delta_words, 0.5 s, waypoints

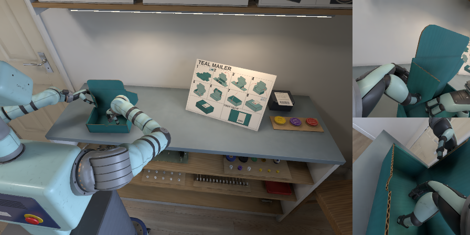R -360 806 776, -1 100 0, -77 -1 64, 51, tips 12 7 104, 18 69 105, 4 73 105. L -449 696 835, 81 57 -14, -17 0 -99, 28, tips 11 -19 104, 18 -64 105, 3 -55 105. Base. Camera 820, -1 71 71, 100 1 0

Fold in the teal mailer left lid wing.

R right 2 down 12 tipaway 0 open 2t500500501i500504501m500500500 L right 10 away 6 tipaway 0 close 6t502502500i500509500m500508500 B500500500
